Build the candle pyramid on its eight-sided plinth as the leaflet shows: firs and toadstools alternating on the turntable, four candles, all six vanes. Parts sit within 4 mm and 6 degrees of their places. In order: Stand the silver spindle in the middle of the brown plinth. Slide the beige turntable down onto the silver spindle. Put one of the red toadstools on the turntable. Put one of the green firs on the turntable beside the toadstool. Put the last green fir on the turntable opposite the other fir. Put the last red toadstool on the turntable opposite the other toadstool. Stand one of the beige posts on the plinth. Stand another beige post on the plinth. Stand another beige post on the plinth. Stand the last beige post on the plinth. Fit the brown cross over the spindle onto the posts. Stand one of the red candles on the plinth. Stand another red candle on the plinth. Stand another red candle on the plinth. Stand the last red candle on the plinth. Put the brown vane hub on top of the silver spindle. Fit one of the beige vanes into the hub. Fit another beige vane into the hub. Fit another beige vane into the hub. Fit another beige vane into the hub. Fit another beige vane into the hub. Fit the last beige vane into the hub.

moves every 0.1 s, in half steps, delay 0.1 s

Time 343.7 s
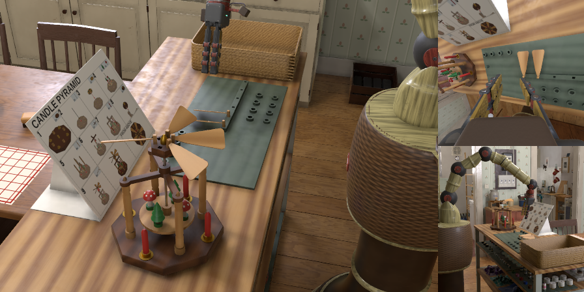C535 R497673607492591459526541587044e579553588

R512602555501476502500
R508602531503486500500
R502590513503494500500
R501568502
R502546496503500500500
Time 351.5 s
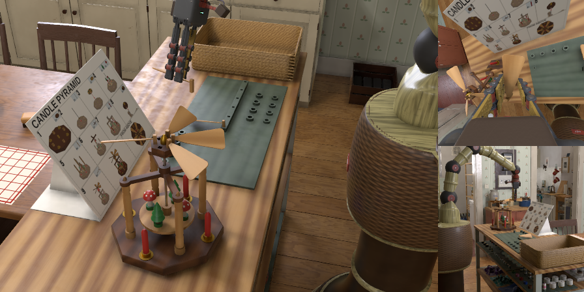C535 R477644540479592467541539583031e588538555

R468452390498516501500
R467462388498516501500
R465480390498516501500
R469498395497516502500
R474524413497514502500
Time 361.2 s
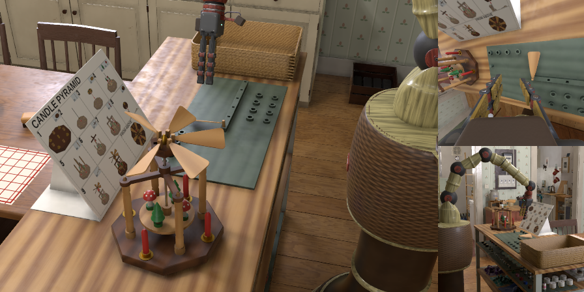C535 R494676596493591458521542588044e578553583

R509602543503480500500
R507596524503488500500
R503582510503494500500
R501560502
R503540498
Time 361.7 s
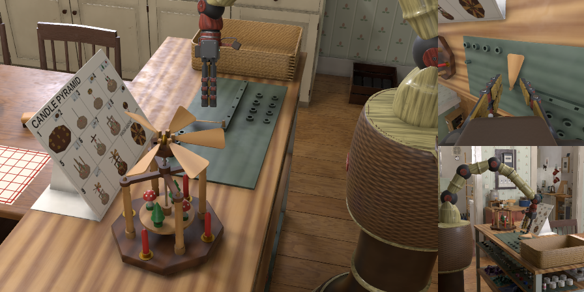C535 R495701605500591458509542590044e567570593

R500518497
R500508497
hold
hold
hold
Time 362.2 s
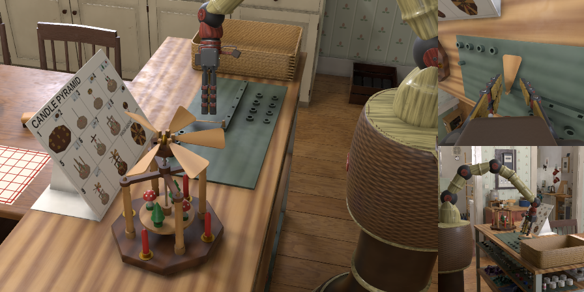C535 R495706605499591459509541591044e565574594

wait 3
R502498496
R503498493
hold
hold
R502496499
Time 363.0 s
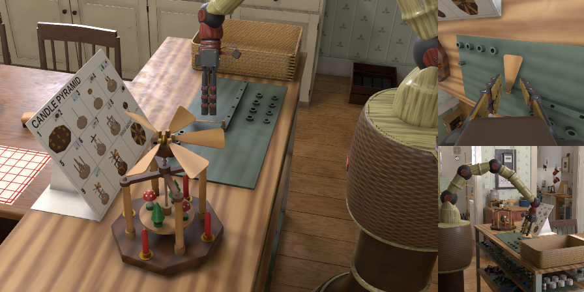C535 R495706604499591459509541591044e565573594

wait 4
R503506493
R502518489500498500500
R502528486
R501528484
R502520489502500499500
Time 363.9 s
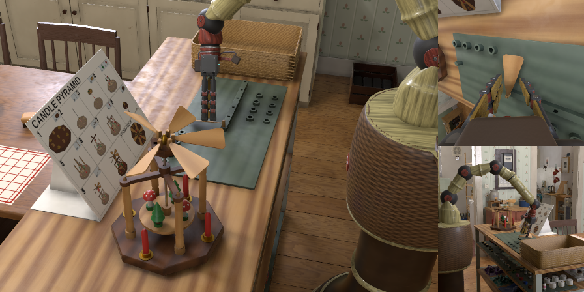C535 R495711602500591459508541591044e563576594

R503510493
hold
hold
R502496499501500502460
R502496499501500502460
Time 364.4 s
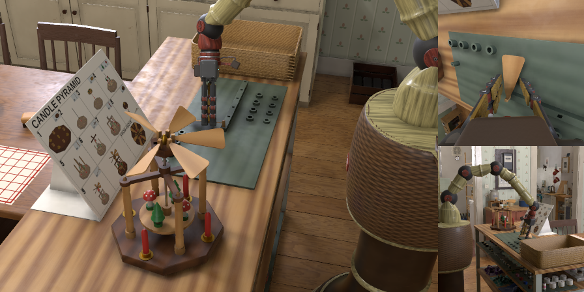C535 R495714601500591459508541591044e562577593

R502496499500500500460
hold
hold
R502498499500500500462
hold
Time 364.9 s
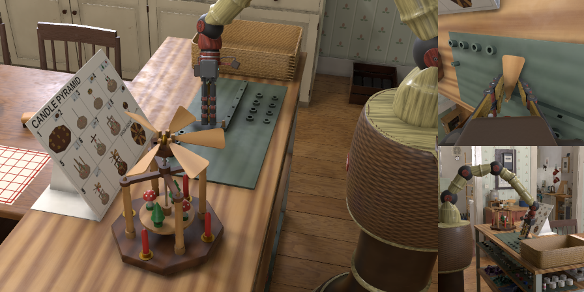C535 R495713601500591459508541591033e562577593

hold
hold
hold
hold
hold
R504494499502500506500
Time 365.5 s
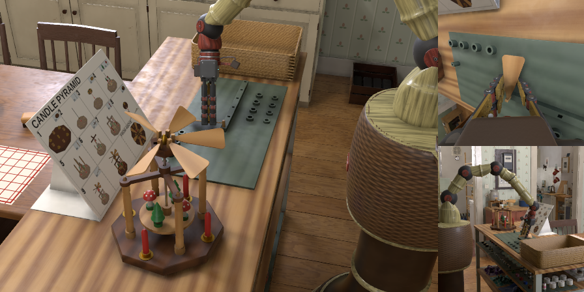C535 R495713601500591459509541591032e562578593

R504490499504500509500
R503486498504500509500
R503480498505500507500
R503470498
R502462499
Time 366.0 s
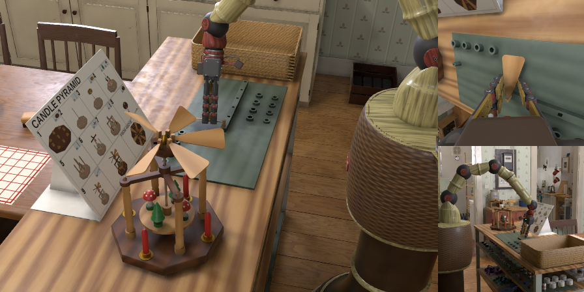C535 R496711601495592462506539592032e565573592

R502464499
R502474499
R502486499
hold
R502496499498500501500
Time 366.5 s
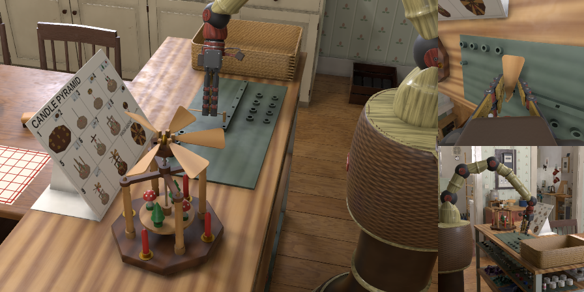C535 R496705601494592462506538592032e568569590

hold
hold
hold
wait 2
R502486499
R502472499
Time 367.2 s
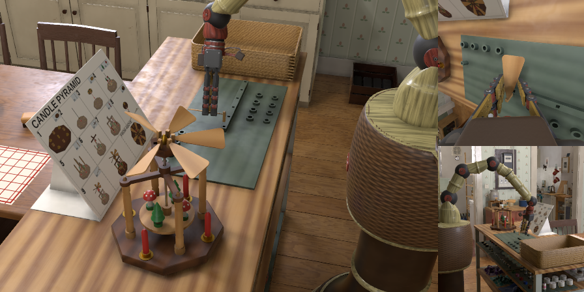C535 R496705601494592461506539592032e568569591

R501448494
R501428487500498500500
R493408470500496500500
R485398452500494500500
R476398429500492497500
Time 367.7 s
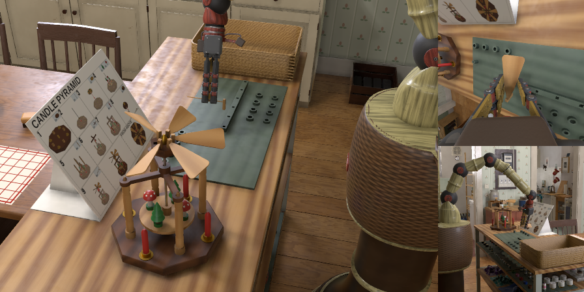C535 R495690598494592462505539592032e573561586

R471408412499492498500
R466420401500490500500
R465430397500490500500
R464432395497490500500
R464434395497490500500
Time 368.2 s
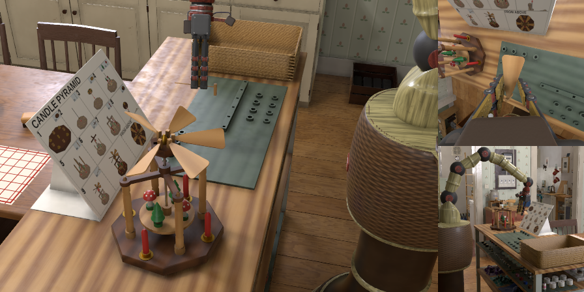C535 R487667575497593463498537593032e576550572

R464436395498490501500
R466436394498488501500
R466436394498488501500
R464436395498490501500
R463438394498490501500
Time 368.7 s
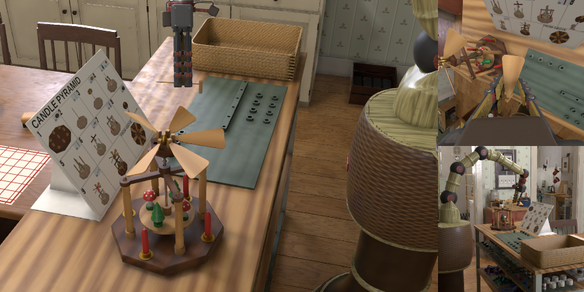C535 R477651546502593463488537592032e574548559

R465440392498490501500
R464444391498490501500
R464448391498488501500
R462458389498488501500
R461466388498488501500
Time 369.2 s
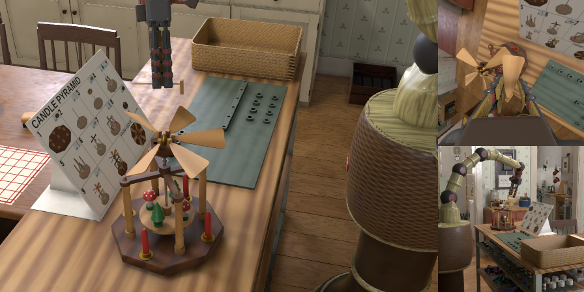C535 R467636516505593463479537591032e567550547

R462486385498490501500
R464504388497490502500
R472528409496492501500
R481542435497494502500
R491546467498496501500
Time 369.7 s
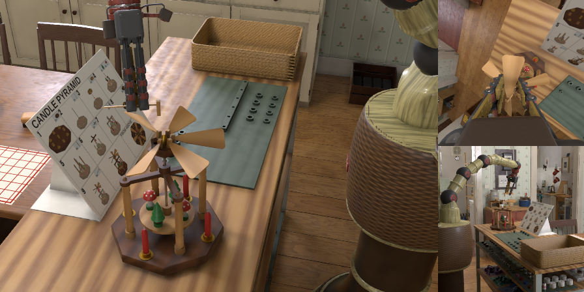C535 R457635486509593464470537588032e554563533

R499536488
R503522500
R504510502
hold
hold
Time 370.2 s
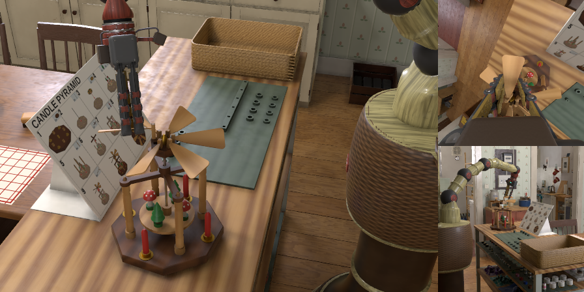C535 R455644481509593463468538587032e552568531

hold
hold
hold
hold
R505496504
R505496507
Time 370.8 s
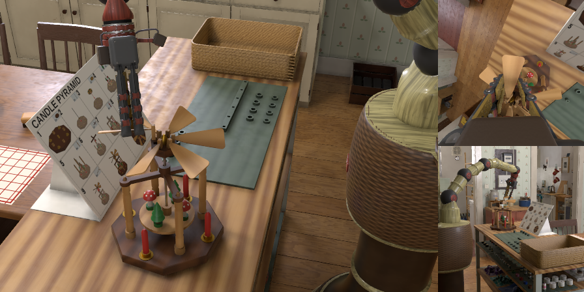C535 R455644481509593463468538587032e551568530

R505494507
hold
hold
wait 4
R507500503
R508504504497500500500
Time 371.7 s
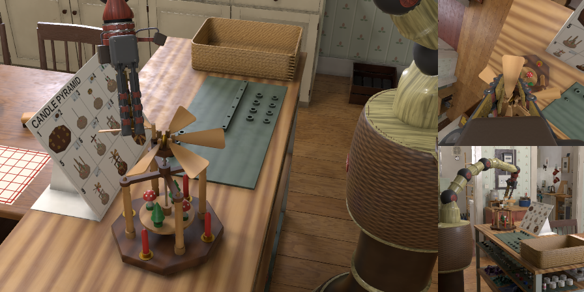C535 R455644481509593463468538587032e552568531

R507508503
R504508502
R504506502
R504502502
R504502502
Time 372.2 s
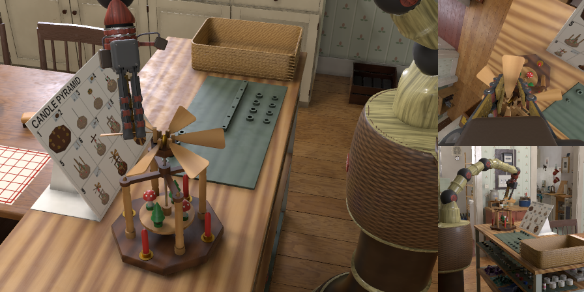C535 R455646482510592462469539587032e551568531

R504504502
R504506502
R504504502
hold
hold
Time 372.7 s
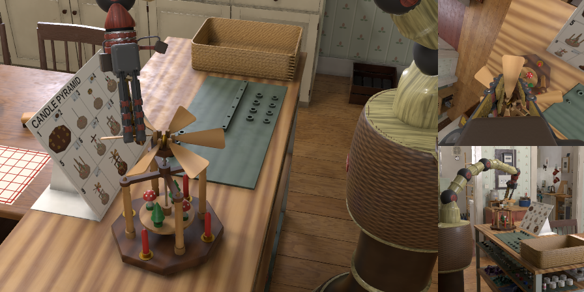C535 R455649482510592462469539587032e551569531

R504496502
hold
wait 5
R504502502500502497500
R501508502501502494500
R500512500501502494500
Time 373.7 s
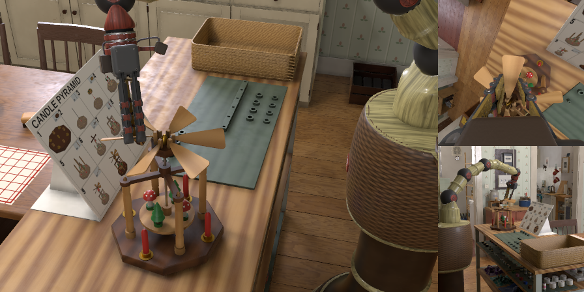C535 R456650482511592463470539587032e551569531

R498508501501502494513
R504504502
hold
hold
hold
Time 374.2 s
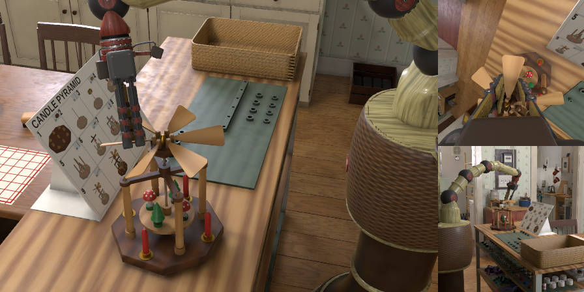C535 R455652482513592463472539588033e548573531

hold
hold
hold
hold
hold
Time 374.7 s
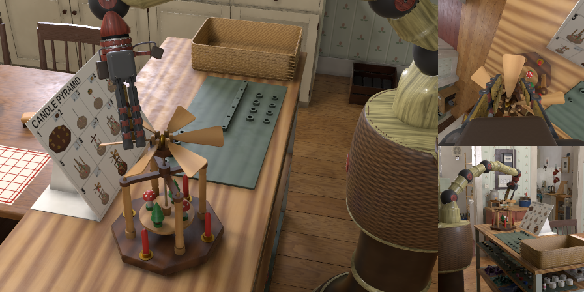C535 R455652482513592463472539588045e548573531

hold
hold
R502488506
R501476509
R501454512
R502438513
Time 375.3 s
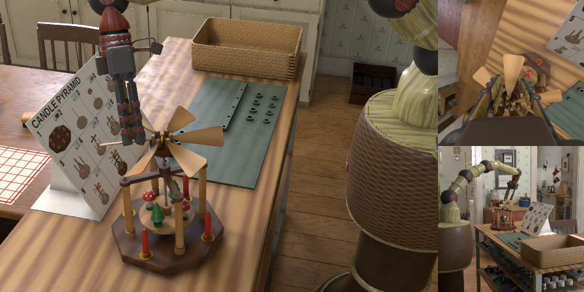C535 R455649483513592463472539588045e548572531

R510428510
R523430508500500500535
R548434515
R571440523
R580450526
